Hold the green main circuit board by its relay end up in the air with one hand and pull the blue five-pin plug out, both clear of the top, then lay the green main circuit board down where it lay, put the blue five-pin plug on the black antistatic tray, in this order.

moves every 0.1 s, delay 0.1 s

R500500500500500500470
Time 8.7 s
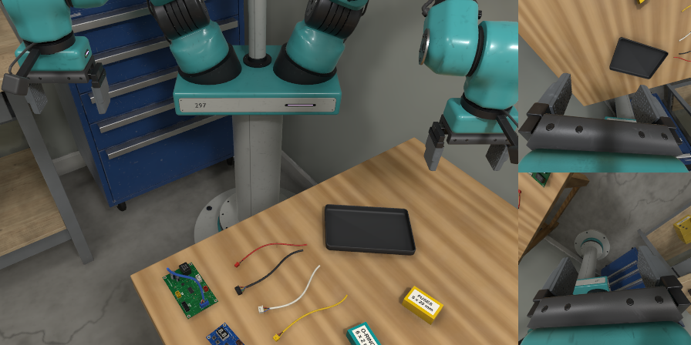C543 R426607406500600500400500499094 L587624390500600499400500499094

R502503498500499500500
R506508495500497500500
R512517490500493500500
R519526485500490500500
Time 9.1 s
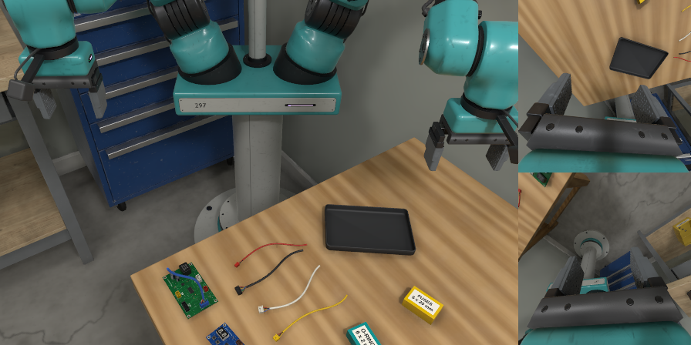C543 R428609404500600500400500496069 L587624390500600499400500499094

R523533480500488500500
R526536478500486500500
R527537478500485500500
R527537477499485500500
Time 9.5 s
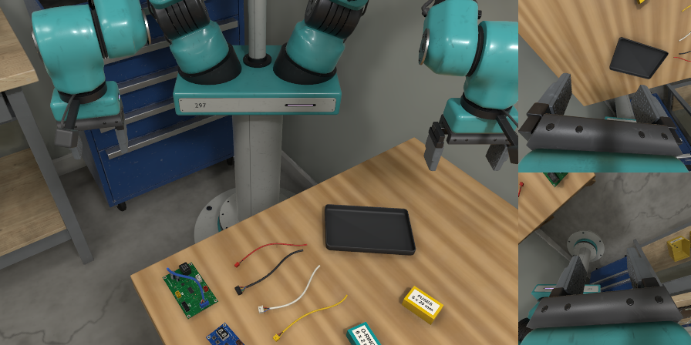C543 R440626394500600501404500474064 L587624390500600499400500499094

R526538478499486500500
R527538478500486500500
R527538478500486500500
R526537477499486500500
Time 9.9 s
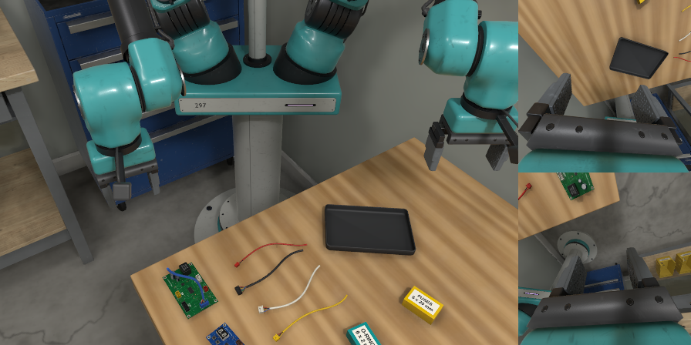C543 R450641386500600501410500456064 L587624390500600499400500499094

R527537477499485500500
R527537478500485500500
R526535479500486500500
R522531481499488500500
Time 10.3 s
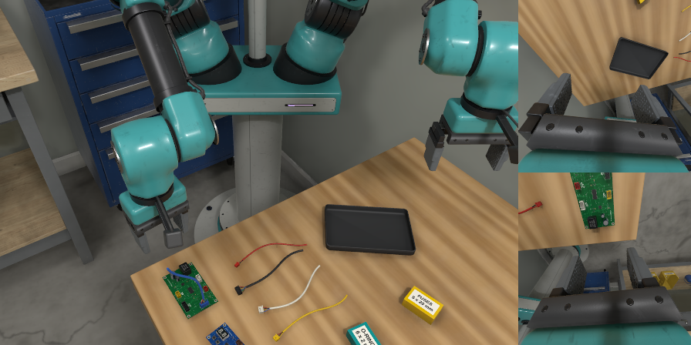C543 R462657376500600501422500437064 L587624390500600499400500499094

R517524486499491500500
R511516491500495500500
R506508495500497500500
hold
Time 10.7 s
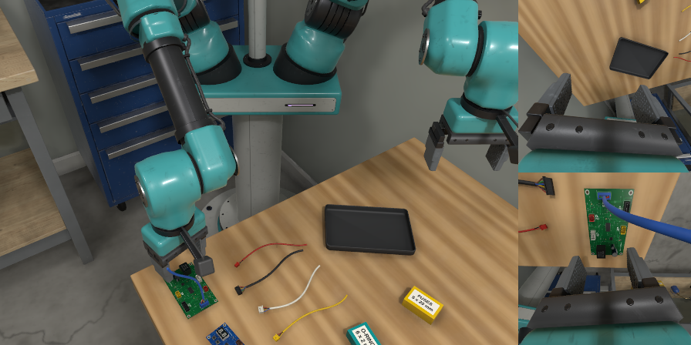C543 R468666370500600500430500428064 L587624390500600499400500499094

hold
R499500500500500499481
R499503500
R499507500
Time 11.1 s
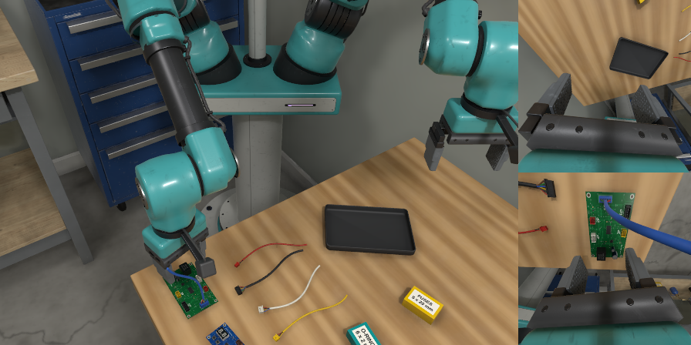C543 R468667370500600500431501428051 L587624390500600499400500499094

R499512500
R498515500
R499515500
R500512500
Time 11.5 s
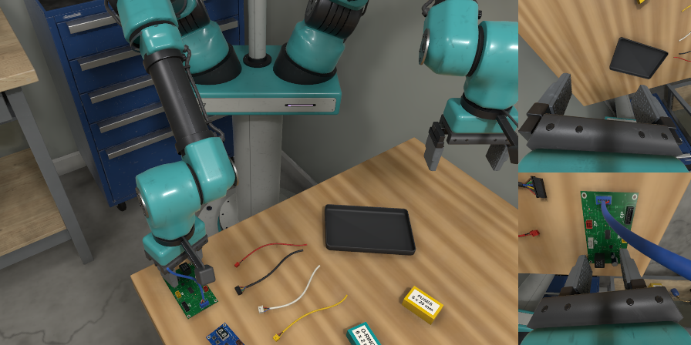C543 R468672370500600500431501428045 L587624390500600499400500499094

R500508500
R500505500
hold
hold
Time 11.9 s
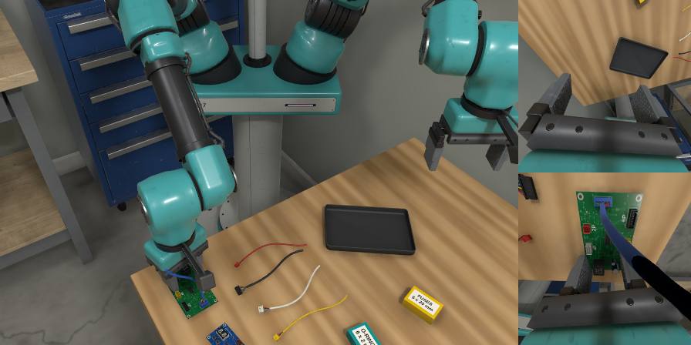C543 R468675370500600500431500428045 L587624390500600499400500499094

R500501500500500500460
R500501500500500500460
R500501500500500500460
R500501500500500500490
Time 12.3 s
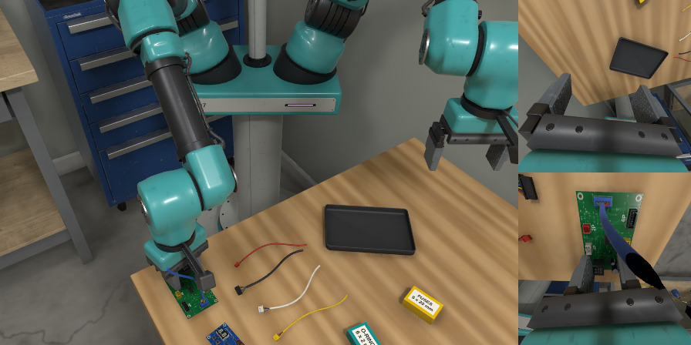C543 R468675370500600500431500428036 L587624390500600499400500499094

R500501500500500500490
R500501500500500500490
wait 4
R500497500 L494501499501498501486
R500491500 L486501497503496502500
R501483499499499499500 L475502494505492503500
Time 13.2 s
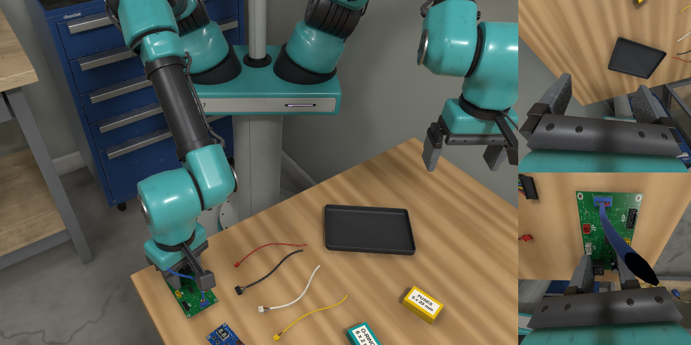C543 R468673370500600500431500428036 L584624390498600501400499496084

R502478499498497497500 L466503492507488505500
R502478500496495495500 L460504491509486506500
R503480499494492492500 L457504490510486507500
R505485499492490490500 L456504490509486507500
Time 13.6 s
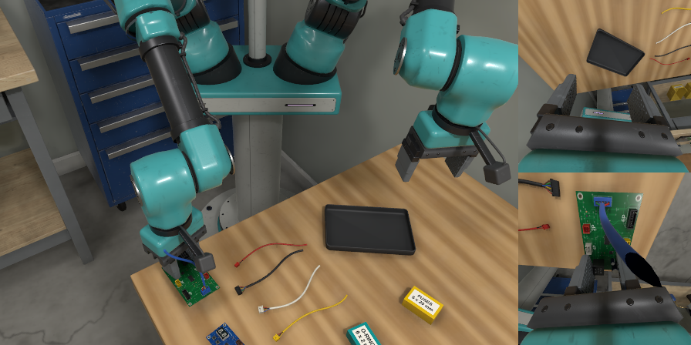C543 R469665370506600496435501424036 L570625386490599511403493479080

R505489499491489489500 L457504490509486507500
R505491499492489489500 L456504490510485507500
R505492499492489489500 L456504490510485507500
R506491499491489489500 L456504489509486507500
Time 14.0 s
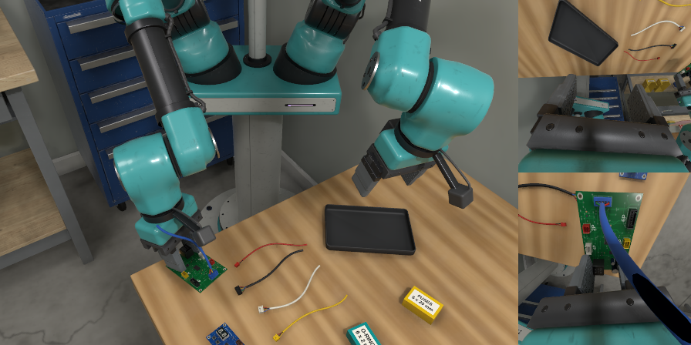C543 R471661369523596486449500414036 L551627382476595522411488456080

R506491500492489489500 L457503489509486506500
R506491500492489489500 L456504489509485506500
R505491500492489489500 L456503489509486507500
R505491500492489489500 L457503489509486507500
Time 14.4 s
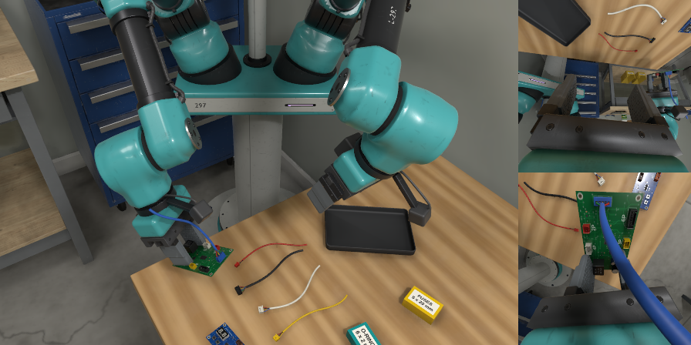C543 R474656369544587479465495406036 L529628377460587528426487434080

R505491500492489489500 L456504489509485507500
R505491501493490490500 L456503489509485507500
R504493501494491491500 L456503488509486507500
R503495500495494493500 L457503488509485507500
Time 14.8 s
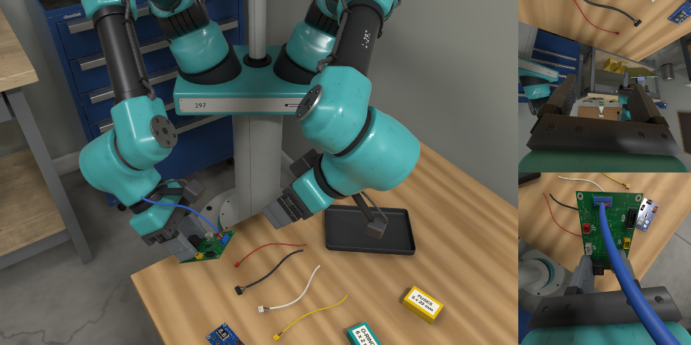C543 R476653369558578477477489403036 L512629372447580529441491420080

R501498500497496496500 L457503488509485507500
L461502489508487507500
R500500500 L465503490507488506500
L476502493505491504500
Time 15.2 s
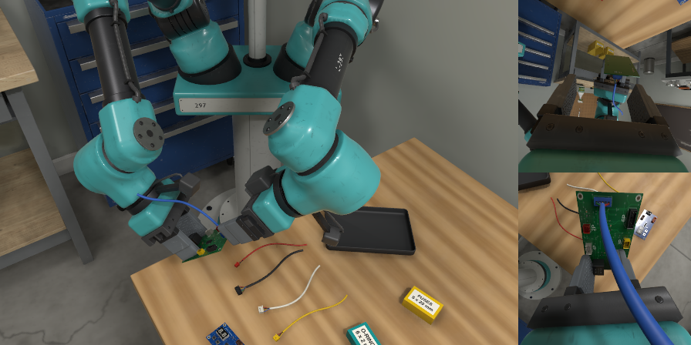C543 R476652369563574477481486403036 L494631367434570527460497409080

L486501496503495502500
L494499498
hold
hold
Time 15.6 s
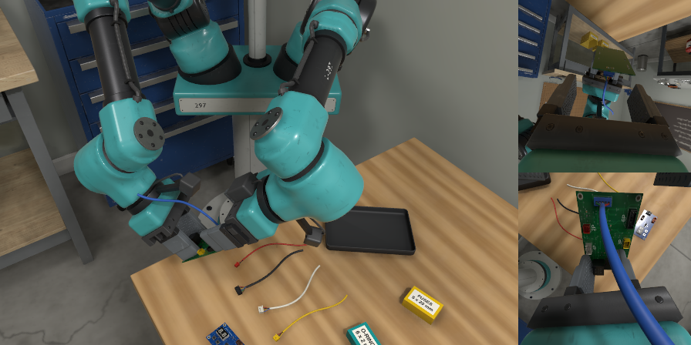C543 R477652369563575477481486403036 L488631366430567525466500406080

hold
L499502500500500501460
L497503500500500501460
L496504500500500500460
L495504500499500500460
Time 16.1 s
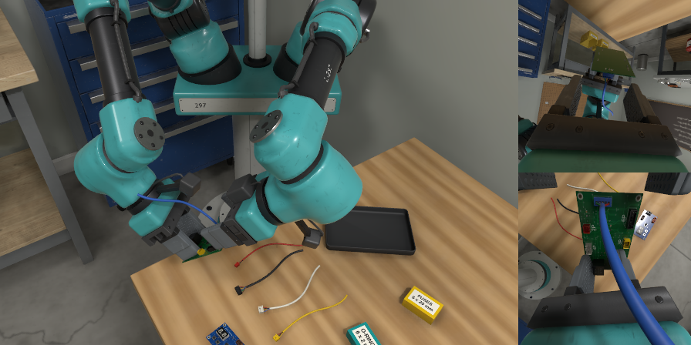C543 R477652369563575477481486403036 L487632366430567525466500406058

L495505501499500500467
L496504502
L497502501
L498501500
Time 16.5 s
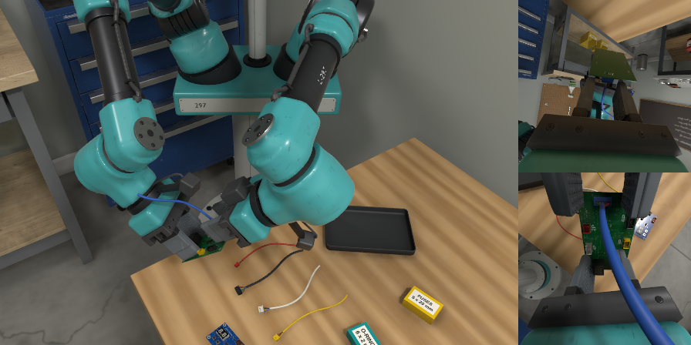C543 R477652369563575477481486403036 L486633366430567525466499406026

L499501500
hold
hold
L500500500500500500475
hold
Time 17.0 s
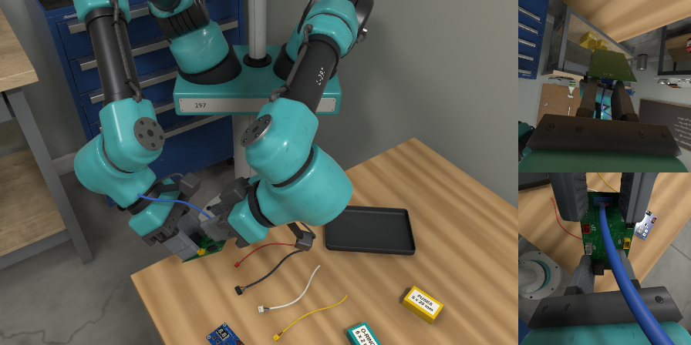C543 R477652369563575477481486403036 L485634366430567525466499406025

hold
hold
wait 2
L499499500
L498498501500500499500
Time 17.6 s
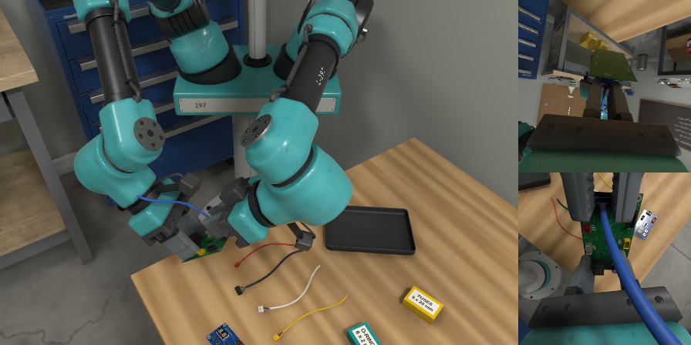C543 R477652369563575477481486403036 L485634366430567525466499406013

L496496502500500498500
L494494502499500498500
R501501500 L493493503499500498500
L492492503500500498500
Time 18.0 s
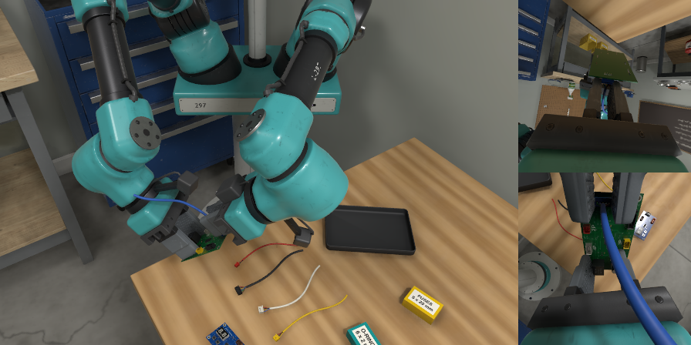C543 R476651369564573477481486403036 L484633366432569524466499406013

L491491503500500498500
L491492503499500499500
L496496502499500499500
L498498501
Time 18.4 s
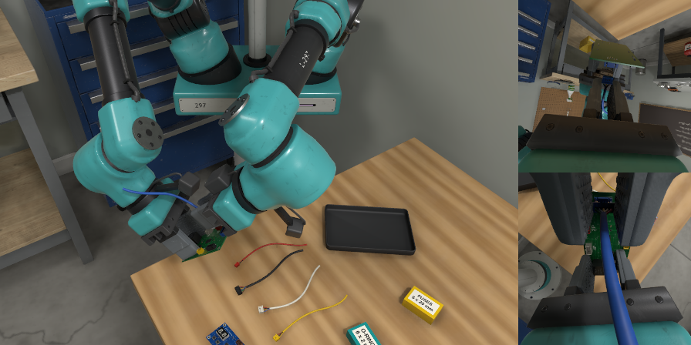C543 R477652369563574477481486403036 L481630368434572523466499406013

L498498500
L499499500
hold
hold
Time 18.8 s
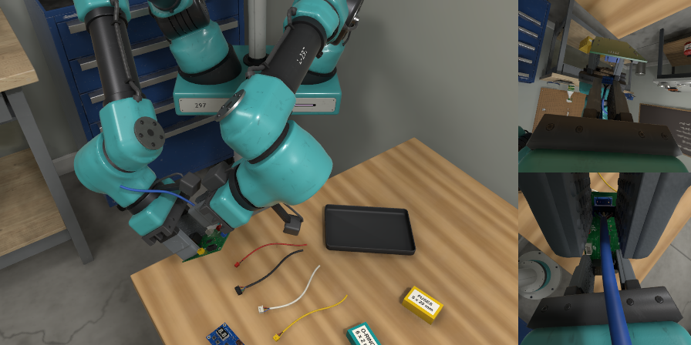C543 R477652369563575477481486403036 L481629368434572523466499406013

hold
R499502500501502501500 L507502502500499498500
R498504500503504503500 L516505505499498496500
R497507500505506507500 L530508510499496493500
R496509500507509510500 L541512514499495490500
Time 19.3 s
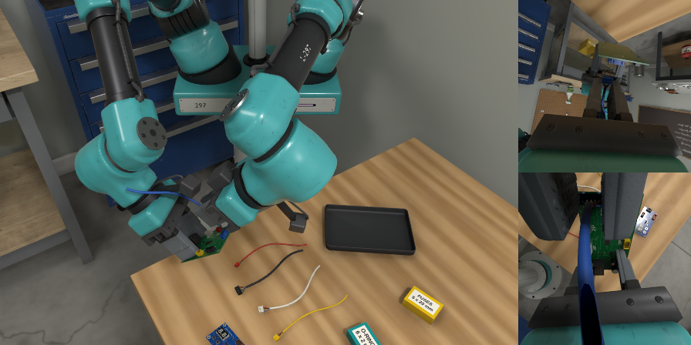C543 R476653369561576477479488403036 L484630369436574522467499405013

R495510500508511511500 L548513516499494488500
R494511499509512512500 L550514517498494487500
R494512500509512512500 L552514517498494486500
R494512500509512512500 L551514517499493486500
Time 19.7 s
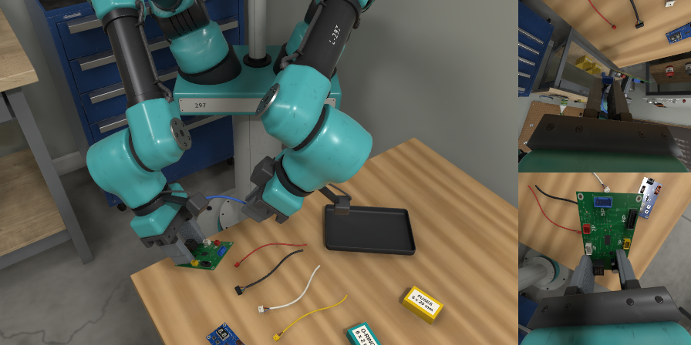C543 R474658369542589480464496407036 L507637377449585514477502403013

R494511500509512512500 L550514517499493487500
R495511501509512512500 L552515517498494487500
R494511501509512512500 L550514517498494487500
R494510500509512512500 L551514518499493487500
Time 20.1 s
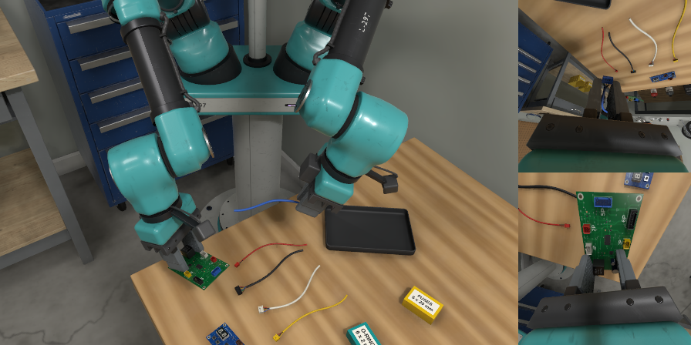C543 R471662369525596486450500413036 L526642383463593508487503401013

R494512501508512512500 L551514518499493487500
R495515501508511511500 L551515517498493487500
R496517501507508508500 L550518517498494487500
R497518501505506506500 L550522517499494487500
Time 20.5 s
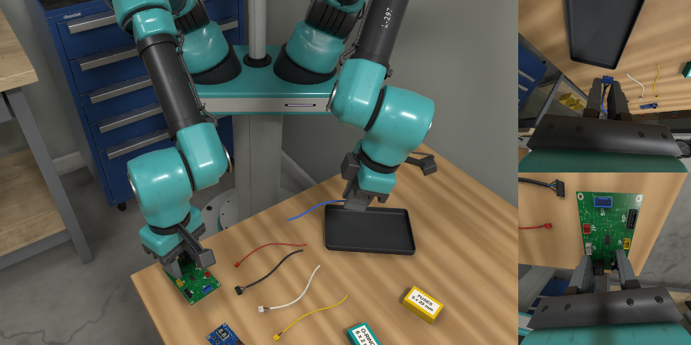C543 R469667370506600496435501424036 L548649391481598503498503400013

R498515500 L543521514499494489500
R500511500501501502500 L534520511499495491500
R500507501 L521514507499497494500
R500504500500500500510 L511508504
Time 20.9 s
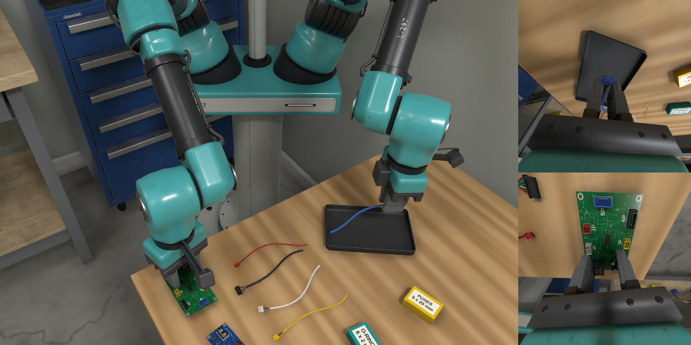C543 R468674370500600501431500428036 L567658397497600501507501400013

L504503501
L502501500500500499500
hold
hold
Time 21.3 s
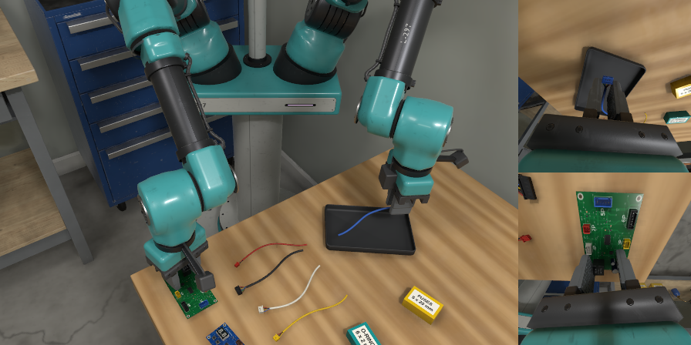C543 R468675370500600501431500428036 L570660398500600500508500400013

hold
hold
hold
R500496500 L498501499
R500490500 L497503498
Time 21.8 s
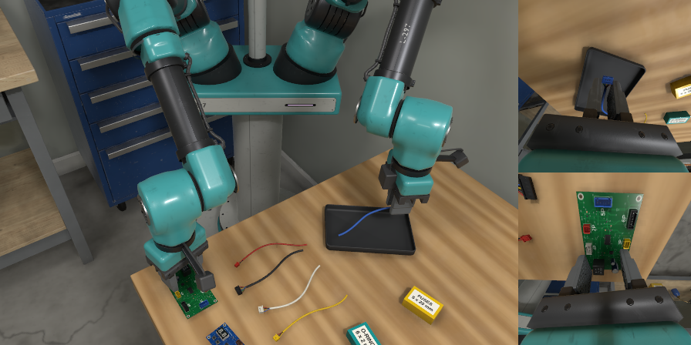C543 R468674370500600501431501428046 L570660398500600500508500400013

R500481500 L496509498
R500475501 L497515499
R497472503 L498520500
R494470505 L499522500
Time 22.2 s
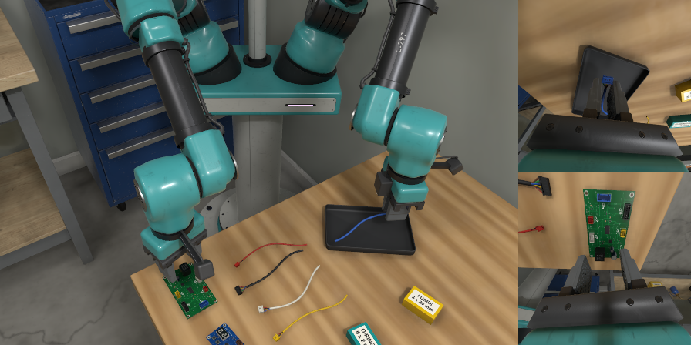C543 R468666370500600501431500428046 L569665398500600500508500400013

R492472507 L500519500
R491475509 L500516500
R493482507 L500510500
R496489504 L500506500
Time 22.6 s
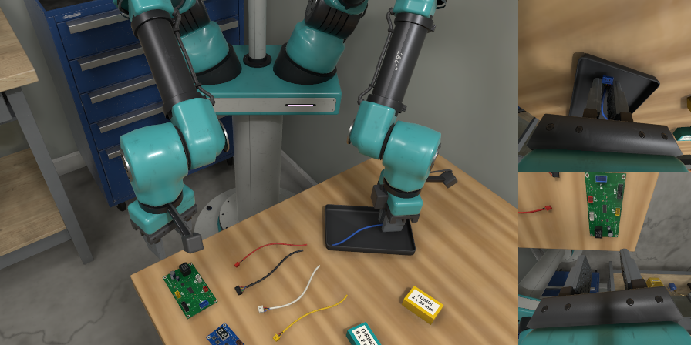C543 R464654373500600501431500428046 L569673398500600500508500400013

R498495502
hold
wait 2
L500500500500500500515
hold
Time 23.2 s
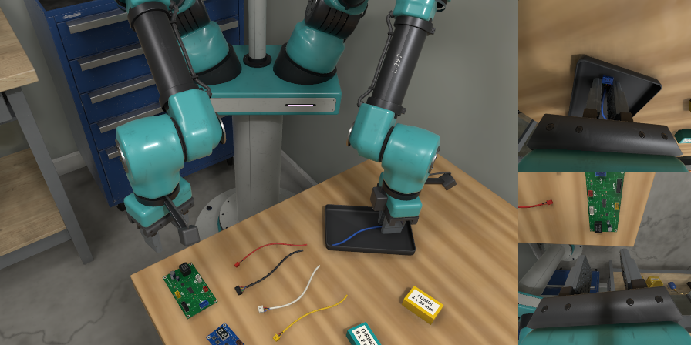C543 R463652374500600501431500428046 L569674398500600500508500400013

hold
hold
hold
hold
L500497500
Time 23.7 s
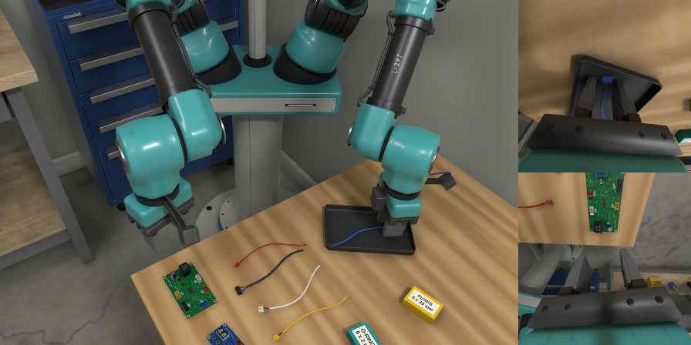C543 R463652374500600501431500428046 L569674398500600500508500400028

L500491499
L500480499
L500469500
L500463500500500500524
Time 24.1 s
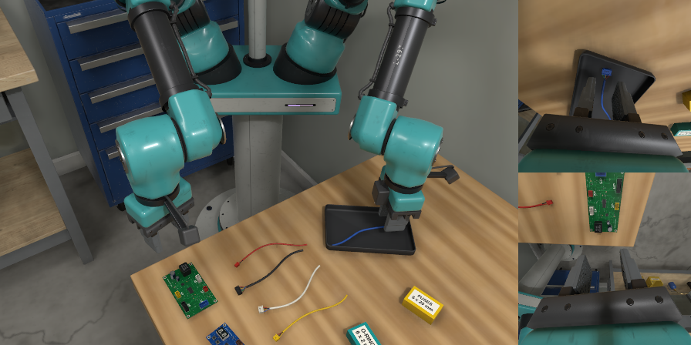C543 R463652374500600501431501428046 L569668397500600500508500400028

L500463500
L500469500
L500479500
L500490500
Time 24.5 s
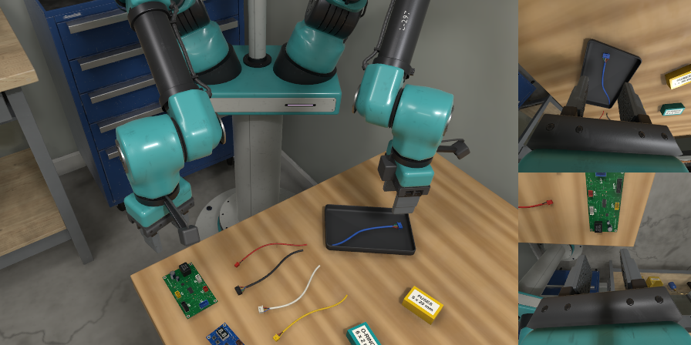C543 R463652374500600501431501428046 L569653398500600500508500400052

L500496500
hold
hold
hold
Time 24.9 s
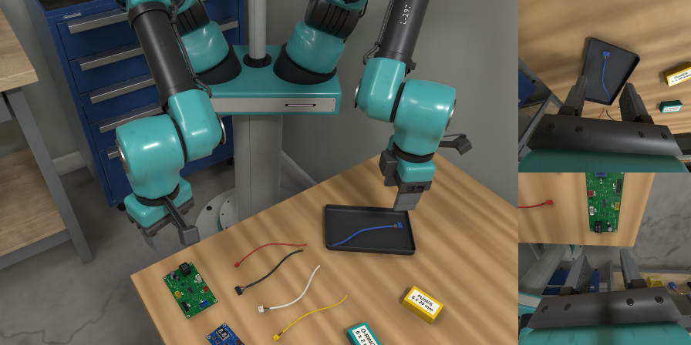C543 R463652374500600501431500428046 L569651398500600500508500400052

hold
hold
hold
hold
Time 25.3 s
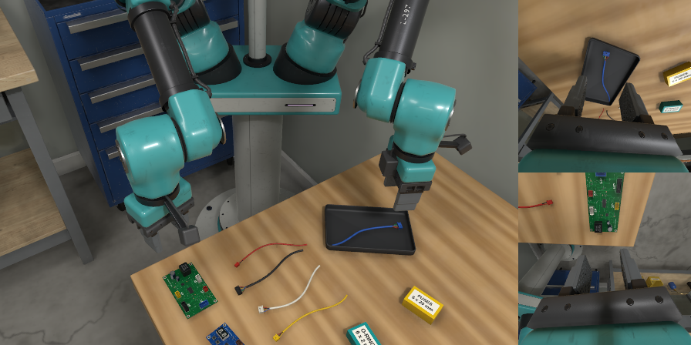C543 R463652374500600501431500428046 L569651398500600500508500400052

hold
hold
hold
hold
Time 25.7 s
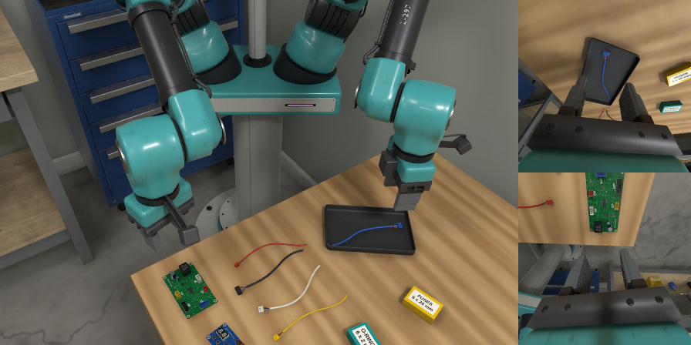C543 R463652374500600501431500428046 L569651398500600500508500400052

done
